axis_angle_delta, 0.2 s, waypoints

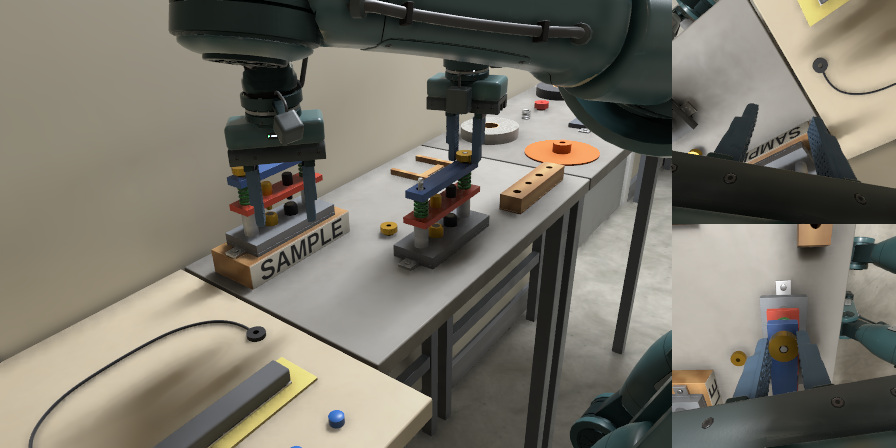R 377 -53 129, 0 0 -100, -98 -20 0, 26. L 430 289 152, 0 0 -100, 71 71 0, 51. Base. Camera -59 717 456, 61 -65 -45, -75 -66 -7

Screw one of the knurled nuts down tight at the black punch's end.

right position: 0.0 0.0 0.0; rotation: 0.00 0.00 1.00 9.2; gripper: 3.6
left position: -0.1 0.1 0.1; rotation: -0.64 -0.24 -0.73 0.5
base: -0.1 0.0 0.0
